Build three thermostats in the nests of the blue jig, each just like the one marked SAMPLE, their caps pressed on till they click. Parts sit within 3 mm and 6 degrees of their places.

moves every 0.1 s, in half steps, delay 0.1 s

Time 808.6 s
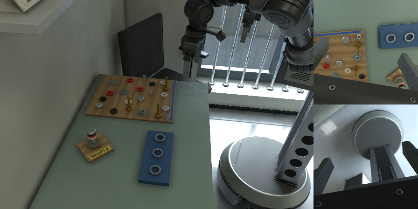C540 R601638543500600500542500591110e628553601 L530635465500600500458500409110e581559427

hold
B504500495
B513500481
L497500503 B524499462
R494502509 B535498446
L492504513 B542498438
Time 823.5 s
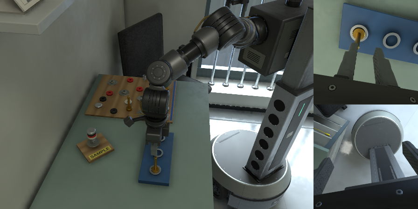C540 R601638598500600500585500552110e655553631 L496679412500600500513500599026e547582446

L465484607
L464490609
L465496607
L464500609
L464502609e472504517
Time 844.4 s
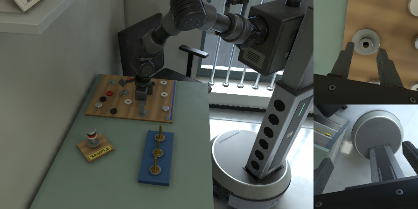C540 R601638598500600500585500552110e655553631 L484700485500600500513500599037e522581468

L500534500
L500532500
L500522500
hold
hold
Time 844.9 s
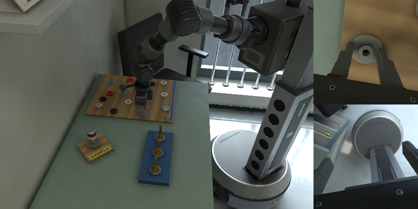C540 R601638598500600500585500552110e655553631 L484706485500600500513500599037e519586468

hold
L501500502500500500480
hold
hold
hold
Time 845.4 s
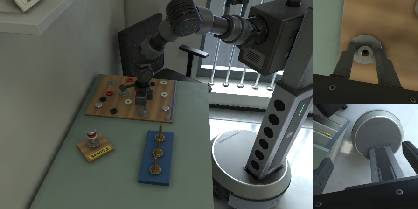C540 R601638598500600500585500552110e655553631 L484706486500600500513500599023e519586468

hold
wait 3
L502488493
L503478484
L507462461
L511454438
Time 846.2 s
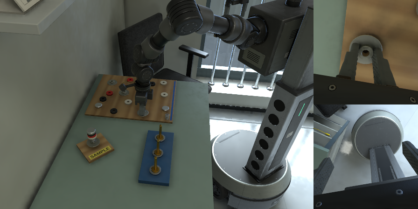C540 R601638598500600500585500552110e655553631 L485702482500600500513500599023e522583468

L513448416
L516450405
L517452398
L517454396
L517458397
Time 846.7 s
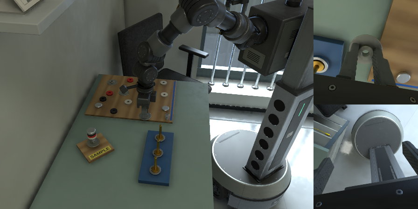C540 R601638598500600500585500552110e655553631 L488691462500600500513500599023e533573463

L517460397
L517462396
L518464393
L518468393
L518470393
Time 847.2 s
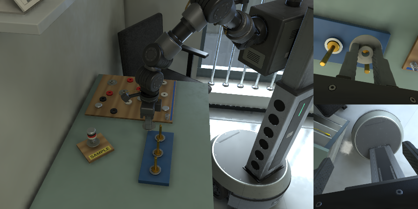C540 R601638598500600500585500552110e655553631 L493681433500600501513500599023e540571458

L517474391
L518480393
L515492398
L514502412
L509514439
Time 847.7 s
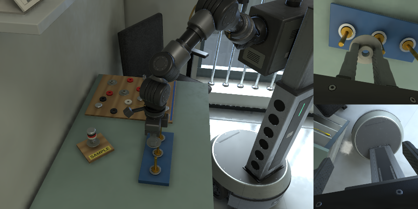C540 R601638598500600500585500552110e655553631 L497677410500600501513499599023e542577452

L505518466
L502514489
hold
hold
hold
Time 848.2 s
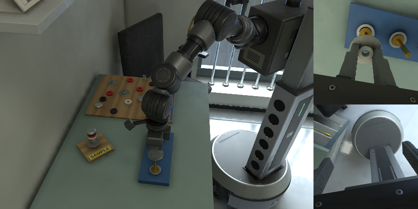C540 R601638598500600500585500552110e655553631 L498680404500600500513500599023e541581450

hold
L500508500
L500518500
L500522500
L500522500
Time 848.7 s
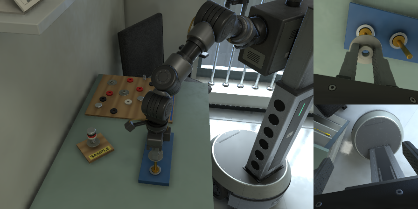C540 R601638598500600500585500552110e655553631 L498683404500600500513500599023e541583449

L501532502
L501548502
L500564500
L500568500
L500556500
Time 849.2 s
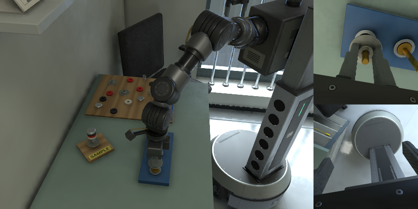C540 R601638598500600500585500552110e655553631 L498697404500600500513500599023e539591447

L500534500
L500514500
hold
L503500501
hold
hold
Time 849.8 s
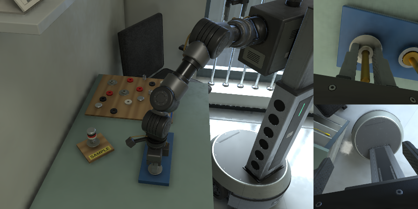C540 R601638598500600500585500552110e655553631 L498700404500600500513500599023e538594446

L500500500500500500510
hold
hold
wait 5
L500486500
L500470500
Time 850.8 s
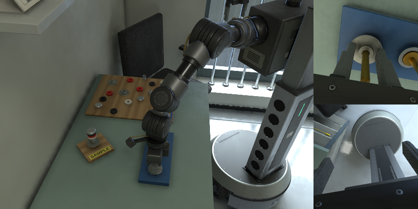C540 R601638598500600500585500552110e655553631 L498700404500600500513500599033e538594446

L502442499
L501424502500500500504
L498424507
L494440519
L488462547e505462519
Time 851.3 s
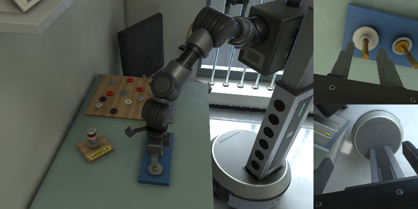C540 R601638598500600500585500552110e655553631 L498685404500600500513500599037e540583450

L477478575
L471488598
L468492608
L465498613
L465502613
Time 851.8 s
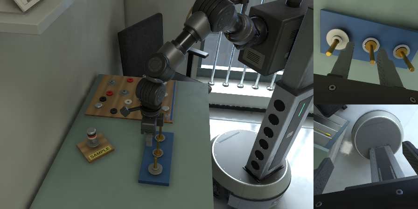C540 R601638598500600500585500552110e655553631 L491681425500600500513500599037e538574457

L465506613
L465506611
L465508613
L467508613
L467510613
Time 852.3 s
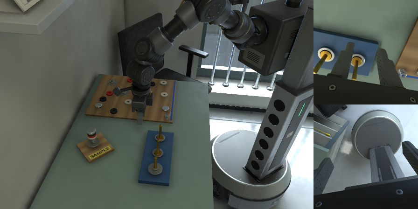C540 R601638598500600500585500552110e655553631 L482682453500600500513500599037e532571466

L467510611
L467514611
L464514609
L465516611
L465516613
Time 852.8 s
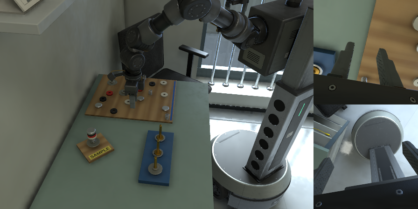C540 R601638598500600500585500552110e655553631 L473685480500600500513500599037e522575475

L467520613
L467522611
L466524609
L467526606
L469532601
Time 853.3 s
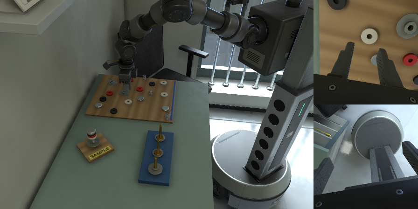C540 R601638598500600500585500552110e655553631 L465691507500600500513500599037e510583487

L473534589
L481534565
L490528536
L497516514
hold
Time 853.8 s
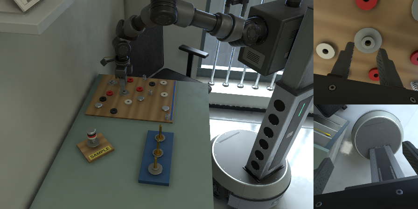C540 R601638598500600500585500552110e655553631 L460699524500600500513500599037e504591497

hold
hold
hold
L500512500
L500524500
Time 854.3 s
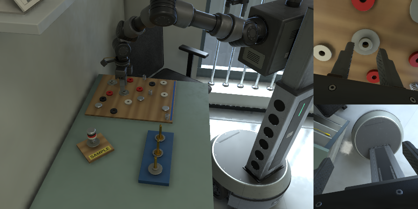C540 R601638598500600500585500552110e655553631 L460700524500600500513500599037e503591497

L499532498
L499532498
L500522500
hold
hold
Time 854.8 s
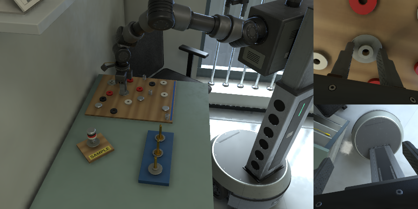C540 R601638598500600500585500552110e655553631 L460706524500600500513500599037e502595498

L502500499
L502500499500500500480
hold
hold
hold
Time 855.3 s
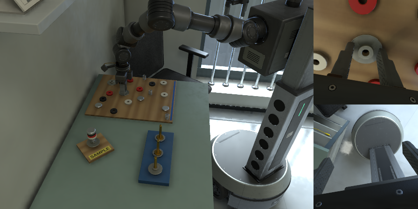C540 R601638598500600500585500552110e655553631 L460706524500600500513500599024e502595498

hold
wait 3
L504490492
L509478479
L520464452
L530458425
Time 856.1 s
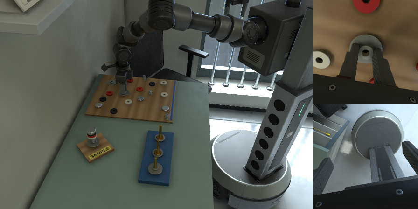C540 R601638598500600500585500552110e655553631 L461703521500600500513500599022e504592493

L539456404
L542458395
L544460390
L546462389e555444454
L546466389
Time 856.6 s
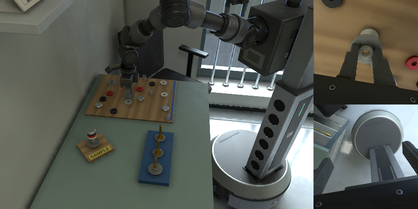C540 R601638598500600500585500552110e655553631 L470693497499600501513500599022e517580477

L545466387
L545470387
L545470387
L545472387
L545472387
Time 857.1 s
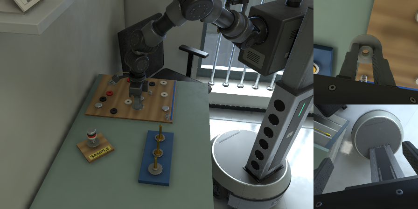C540 R601638598500600500585500552110e655553631 L482686470500600500513500599022e531571468

L544474390
L545476387
L545478387
L545482387
L542486390
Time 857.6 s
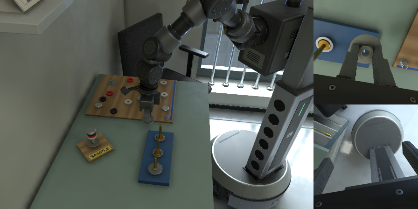C540 R601638598500600500585500552110e655553631 L493680442500600500513500599022e541568460

L538494402
L529502429
L518510457
L508510480
hold
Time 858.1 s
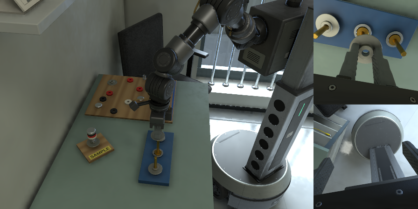C540 R601638598500600500585500552110e655553631 L501680423500600500513500599022e545571455

hold
hold
hold
L500508500
L500516500
L500520500
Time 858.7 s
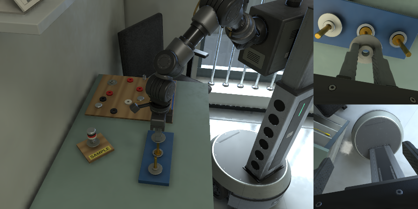C540 R601638598500600500585500552110e655553631 L501681423500600500513500599022e544572455

L500522500
L500532500
L501548502
L500562500
L500568500
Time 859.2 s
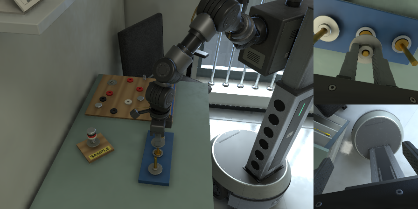C540 R601638598500600500585500552110e655553631 L501690423500600500513500599022e542578452

L500556500
L501536502
L503516501
hold
hold
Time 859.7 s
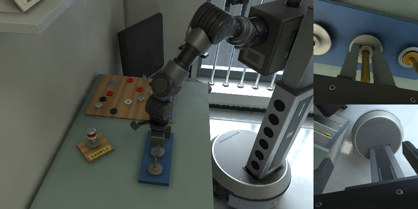C540 R601638598500600500585500552110e655553631 L500700423500600500513500599022e539584450

L500500500
hold
L500500500500500500511
hold
hold
hold
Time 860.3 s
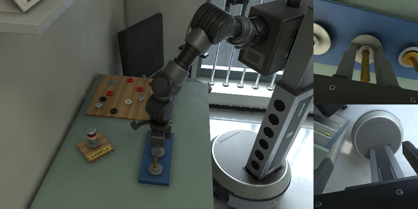C540 R601638598500600500585500552110e655553631 L500700423500600500513500599033e539584450

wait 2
L500484500
L500466500
L502438499
L501420502500498500504
L496418512
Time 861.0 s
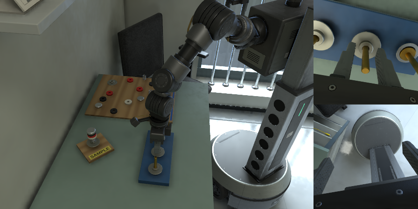C540 R601638598500600500585500552110e655553631 L500690423500600500513500599033e542576453

L488436530500498500500
L471458560500496500500
L457474586500494500500
L452488605502492499500
L450496613502490499500
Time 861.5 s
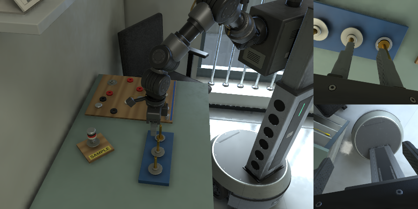C540 R601638598500600500585500552110e655553631 L494680436499600500509500600037e541568461

L449502611500490500500
L448504611500490500500
L448508611500490500500
L449510611500490500500
L449510611500488500500
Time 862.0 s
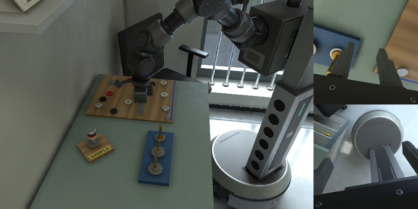C540 R601638598500600500585500552110e655553631 L481680464500600499501501600037e531569469

L449512611502488499500
L449514609502488499500
L449516611501488502500
L449516609501488502500
L449518611500488500500
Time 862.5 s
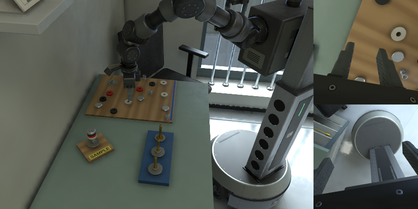C540 R601638598500600500585500552110e655553631 L468684491500600500490500600037e518576480

L449518611500488500500
L449520611501490502500
L450520611501490502500
L450522611503490501500
L449524609502490499500
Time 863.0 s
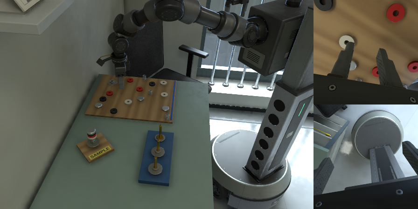C540 R601638598500600500585500552110e655553631 L456689518500600499481501598037e505586498

L450526606501492502500
L453530603501492502500
L458532595501494502500
L470530569
L481524541503498501500
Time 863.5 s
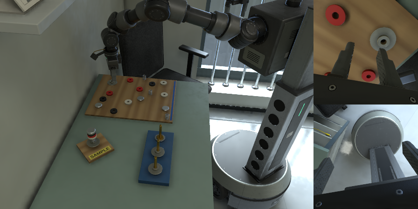C540 R601638598500600500585500552110e655553631 L444697543500600499473501596037e499597522

L492512518
hold
hold
hold
L500500500
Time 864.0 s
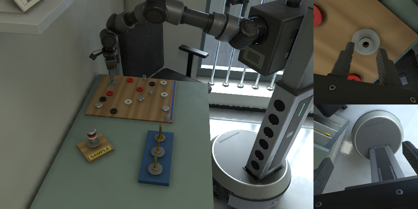C540 R601638598500600500585500552110e655553631 L443699545500600500473500596037e498599523

L500506500
L499518498
L500528500
L500534500
L500528500
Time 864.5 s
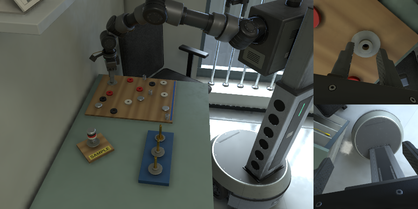C540 R601638598500600500585500552110e655553631 L443703545500600500473500596037e497602524

L500516500
hold
hold
L502500499500500500480
hold
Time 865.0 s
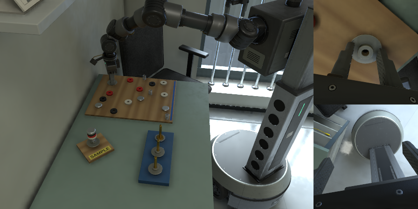C540 R601638598500600500585500552110e655553631 L443706545500600501473499596037e497603524

hold
hold
hold
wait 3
L505490492
L512478481498502501500
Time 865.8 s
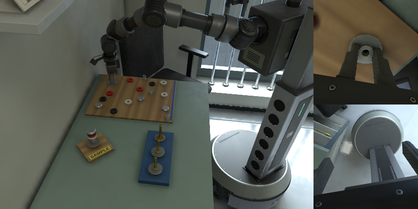C540 R601638598500600500585500552110e655553631 L443705544500600500473500596023e497603524

L526466456500504500500
L539460432500506500500
L552462410499508498500
L557464402499510498500
L560468399499512498500
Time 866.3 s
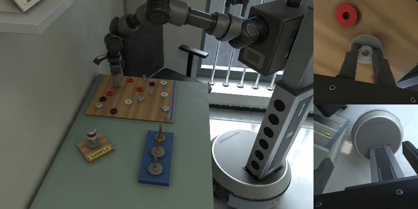C540 R601638598500600500585500552110e655553631 L454696526500600501479499598023e502592504

L560468399499512498500e541460399
L562470398497512499500e548456412
L562472396498512501500e552450423
L561472396498514501500
L560472397500514500500
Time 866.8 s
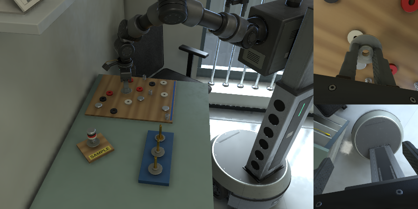C540 R601638598500600500585500552110e655553631 L469689501499600500491500600023e514581482

L560474397499514498500
L560476397499512498500
L561476396499512498500
L560478398500512500500
L560478397500512500500
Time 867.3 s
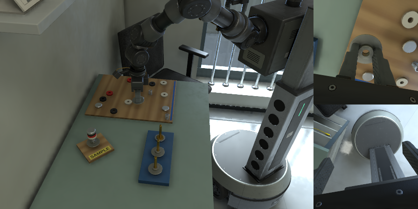C540 R601638598500600500585500552110e655553631 L483684478500600500500500600023e529570470

L560480397500512500500
L560480397498512501500
L560482399498510501500
L559486401499510498500
L552490410499508498500
